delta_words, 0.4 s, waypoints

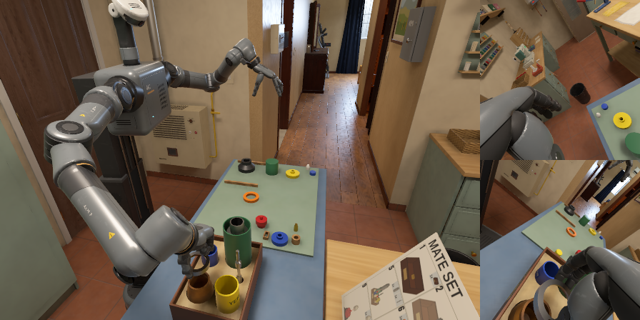R -125 504 452, 1 100 1, 28 -2 96, 56, tips 17 9 124, 27 81 125, 6 81 125, -13 42 57. L 116 287 1219, 0 100 0, -99 0 11, 96, tips 17 13 122, 29 -106 123, 6 -107 125, -18 -107 121. Base. Camera 663, -2 46 89, 100 4 0

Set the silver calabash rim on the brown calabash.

R left 1 down 23 near 6 tipaway 0 close 15t501523498i499489499m500489498r500501499 L right 0
